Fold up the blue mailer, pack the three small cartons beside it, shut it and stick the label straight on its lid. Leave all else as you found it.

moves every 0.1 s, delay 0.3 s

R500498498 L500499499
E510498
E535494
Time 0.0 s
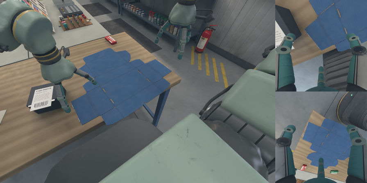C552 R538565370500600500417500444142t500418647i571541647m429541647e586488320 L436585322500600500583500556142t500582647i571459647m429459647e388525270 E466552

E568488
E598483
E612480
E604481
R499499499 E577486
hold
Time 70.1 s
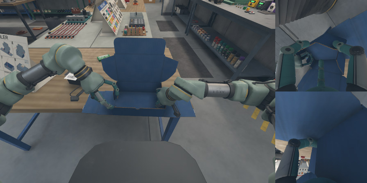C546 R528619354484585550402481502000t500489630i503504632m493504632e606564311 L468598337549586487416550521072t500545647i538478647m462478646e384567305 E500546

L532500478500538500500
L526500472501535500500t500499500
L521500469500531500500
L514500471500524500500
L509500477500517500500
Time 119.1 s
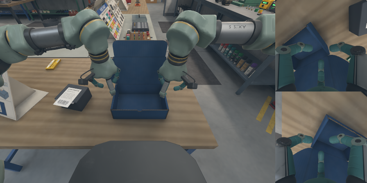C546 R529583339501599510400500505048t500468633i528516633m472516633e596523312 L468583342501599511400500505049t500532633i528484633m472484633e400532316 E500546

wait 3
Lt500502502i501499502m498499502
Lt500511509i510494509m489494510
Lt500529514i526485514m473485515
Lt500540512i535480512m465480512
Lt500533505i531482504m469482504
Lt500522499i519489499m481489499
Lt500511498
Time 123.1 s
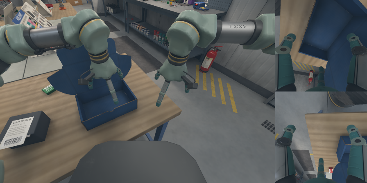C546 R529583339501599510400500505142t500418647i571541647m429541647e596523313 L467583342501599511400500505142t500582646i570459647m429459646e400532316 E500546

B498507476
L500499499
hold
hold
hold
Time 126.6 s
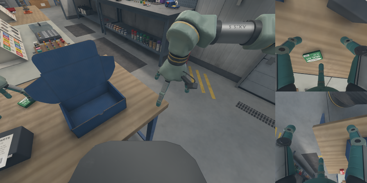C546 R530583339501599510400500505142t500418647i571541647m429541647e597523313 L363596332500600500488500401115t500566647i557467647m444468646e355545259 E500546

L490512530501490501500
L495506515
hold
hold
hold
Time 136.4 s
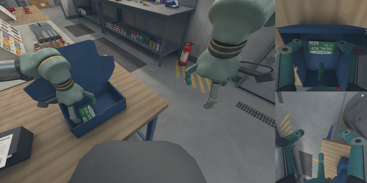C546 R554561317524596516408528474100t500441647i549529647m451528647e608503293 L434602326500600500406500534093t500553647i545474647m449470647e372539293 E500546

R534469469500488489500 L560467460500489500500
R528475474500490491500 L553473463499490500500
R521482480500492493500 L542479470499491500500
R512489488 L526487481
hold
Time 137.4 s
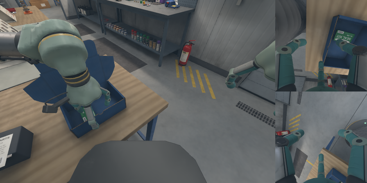C546 R573545302538589524424545454102t500441647i551530647m449529647e617494268 L460582310500600500401500517090t500553646i546474647m454474647e390525307 E500546

B499502505
B497505514
B495509526
B494512537
B492516548
B489519557
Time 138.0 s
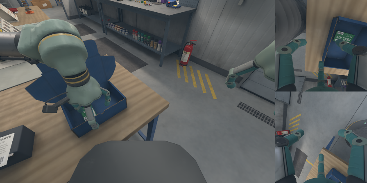C546 R572545302539589524424545454102t500441647i551530647m449529647e616493268 L460582310500600500401500517090t500553646i546474647m454474647e389526307 E500546

B487521565
B486523572
B485525578
B484527583
B483527586
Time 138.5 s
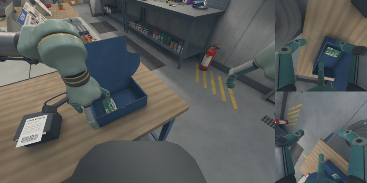C546 R572545301539589523424545454102t500441647i551530647m449529647e614493270 L460582309500600500401500517090t500553646i546474647m454474647e387526304 E500546

B483528587
B483528586
B484528584
R500499498 B484526581
B485525577
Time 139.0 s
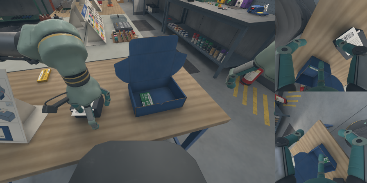C546 R573545301539589523424545454102t500441647i551530647m449529647e617493268 L460582310500600500402500517090t500553646i546474647m454474647e390525307 E500546

B486523571
B488520563
B490517554
B492514545
B494512535
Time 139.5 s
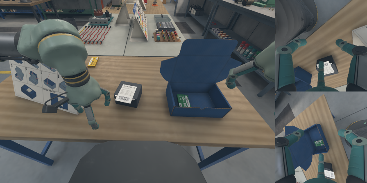C546 R573545301539589524424546454102t500441647i551530647m449529647e617493268 L460582310500600500402500517090t500553646i546474647m454474647e390526307 E500546

B496508523
B498504512
B500502507
B503502511
B506504521
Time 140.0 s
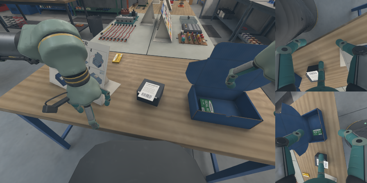C546 R573545302539589524424546454102t500441647i551530647m449529647e617493268 L460582310500600500402500517090t500553646i546474647m454474647e391526308 E500546

B509507533
B512510544
B515513554
B517515563
B518516570
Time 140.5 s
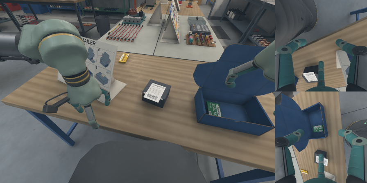C546 R572545302539589524424545454102t500441647i551530647m449529647e616493269 L460582310499600500402500517090t500553646i546474647m454474647e389526308 E500546

B519517576
B521518581
B522520585
B522520587
B522521587
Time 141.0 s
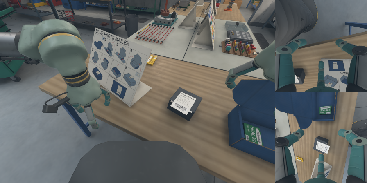C546 R573545302539589524424545454102t500441647i551530647m449529647e617493268 L460582310500600500402500517090t500553646i546474647m454474647e390526307 E500546

B522520585
B522519583
B520518579
B519517573
B517515565
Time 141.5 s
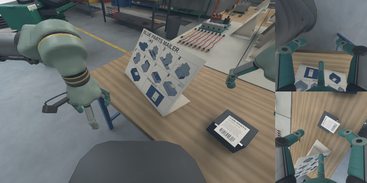C546 R573545301539589523424545454102t500441647i551530647m449529647e617493268 L460582310500600500402500517090t500553646i546474647m454474647e390526307 E500546

B515513558
B513511549
B510509539
B507506527
B504504516
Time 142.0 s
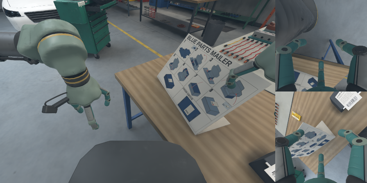C546 R573545301539589523424546454102t500441647i551530647m449529647e617493267 L460582309500600500402500517090t500553646i546474647m454474647e390525307 E500546

hold
hold
hold
hold
hold
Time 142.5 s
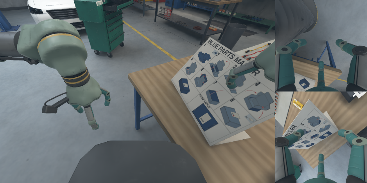C546 R573545301539589524424546454102t500441647i551530647m449529647e617493268 L460582309500600500402500517090t500553646i546474647m454474647e390526307 E500546

hold
hold
hold
R510495502t500503500i498499500m502499500
R521489507t500506500i496497500m505497500
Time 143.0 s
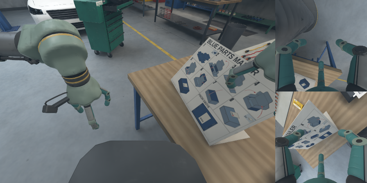C546 R573545302539589524424546454102t500441647i551530647m449529647e617493268 L460582310500600500402500517090t500553646i546474647m454474647e390526307 E500546

R541481514500501500500
R557474521500502500500i496497500m504498500e524516467
R570472526i497498500e526521469
R575474529500502500500e524524475
R577487533t500498500m502499500e522528486
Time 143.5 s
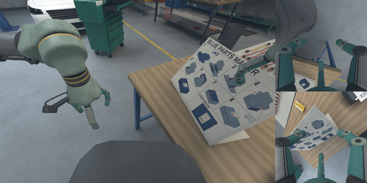C546 R580542304539589523424545454093t500446647i548527647m453527646e620495264 L460582310500600500402500517090t500553646i546474647m454474647e390526307 E500546

R576500537501502499500t500503500i492496500m508495500e520531494
R575513541t500502500i499500500m500499500e519534503
R575520543t500505500i494497500m505497500e517536509
R574525544500501498500t500499500i503502500m496502500e514535513
R573528544t500499500m497502500e511532515
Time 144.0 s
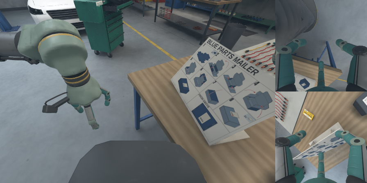C546 R607536317538590522422544456085t500447647i543524647m458524647e629504255 L460582310500600500402500517090t500553646i546474647m454474647e390526308 E500546

R568536542e509531516
R562544540501501499500e508531516
R555555536
R549564533
R545569531
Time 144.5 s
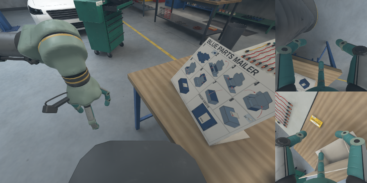C546 R635547333539590521422544457088t500448647i544526647m455526647e634517258 L460583310500600500402500517090t500553646i546474647m454474647e390526307 E500546

R543572531
R542572531
R542573531
R541572531
R540570529
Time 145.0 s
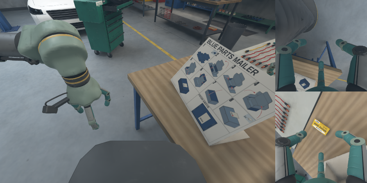C546 R654572346539590521421544457088t500448647i545526647m455526647e637529264 L460583310500600500402500517090t500553646i546474647m454474647e390526307 E500546

R533560525
R525546519
R515528512
hold
hold
